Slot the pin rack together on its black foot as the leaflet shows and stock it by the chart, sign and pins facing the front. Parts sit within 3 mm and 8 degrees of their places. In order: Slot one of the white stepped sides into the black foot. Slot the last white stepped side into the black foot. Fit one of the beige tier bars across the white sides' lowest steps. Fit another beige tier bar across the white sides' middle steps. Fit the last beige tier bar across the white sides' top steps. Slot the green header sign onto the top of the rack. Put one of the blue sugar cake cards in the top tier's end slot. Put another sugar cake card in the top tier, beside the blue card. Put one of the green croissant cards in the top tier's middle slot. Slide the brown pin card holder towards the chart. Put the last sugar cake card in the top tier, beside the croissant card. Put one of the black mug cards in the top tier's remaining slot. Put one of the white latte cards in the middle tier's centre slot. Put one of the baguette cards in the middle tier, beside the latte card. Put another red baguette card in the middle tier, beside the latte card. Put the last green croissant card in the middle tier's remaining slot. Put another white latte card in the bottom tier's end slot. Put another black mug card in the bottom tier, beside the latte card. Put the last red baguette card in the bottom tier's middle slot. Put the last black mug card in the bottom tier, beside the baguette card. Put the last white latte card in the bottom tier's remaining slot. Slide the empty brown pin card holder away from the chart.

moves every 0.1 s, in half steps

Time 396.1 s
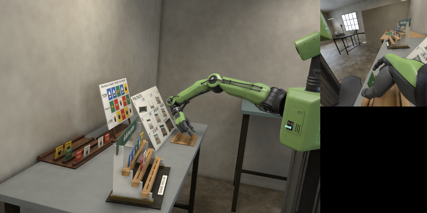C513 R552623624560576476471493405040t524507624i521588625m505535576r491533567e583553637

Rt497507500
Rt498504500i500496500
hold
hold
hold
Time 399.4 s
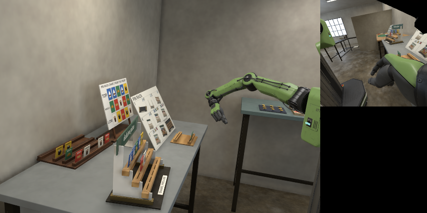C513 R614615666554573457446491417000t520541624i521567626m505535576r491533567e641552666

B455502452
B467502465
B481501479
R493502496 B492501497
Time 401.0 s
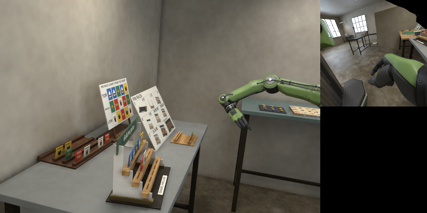C513 R636615637566573480480491403000t520541624i521567626m505535576r491533567e666551653

R498500501 B490499515
R499502503
hold
hold
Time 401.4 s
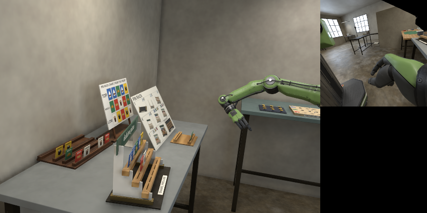C513 R636615637566572481481491402000t520541624i521567626m505535576r491533567e666551652

hold
hold
hold
R487502500499508509500
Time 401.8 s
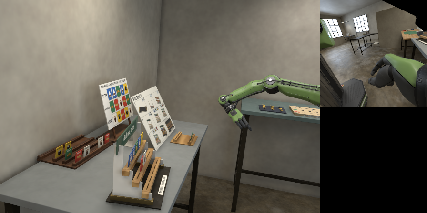C513 R636615637565573480480491402000t520541624i521567626m505535576r491533567e666551652

R475504500499516517500
R465504501498520521500
R458504501497524524500
R454504500495526525500
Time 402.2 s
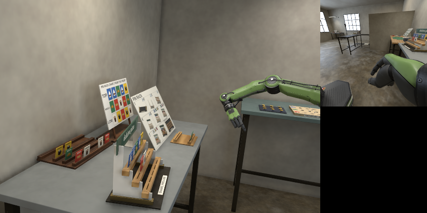C513 R627617636548582469466485407000t520541624i521567626m505535576r491533567e670552656

R452504500494526527500
R449504499494526527500
R449504497495528525500
R447506498495528525500
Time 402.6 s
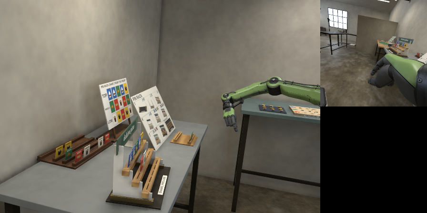C513 R615618636525587458453473416000t520541624i521567626m505535576r491533567e675555661

R446506496495528525500
R444506495496528526500
R444506495496528526500
R443504493497528524500
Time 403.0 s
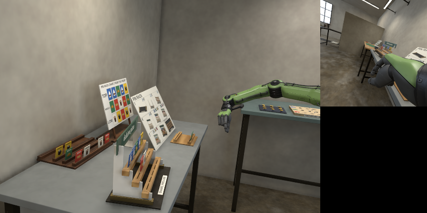C513 R602619634499588453443461428000t520541624i521567626m505535576r491533567e679559664

R443504491497528524500
R443506491500528525500
R442508489501530525500
R444506488503530524500
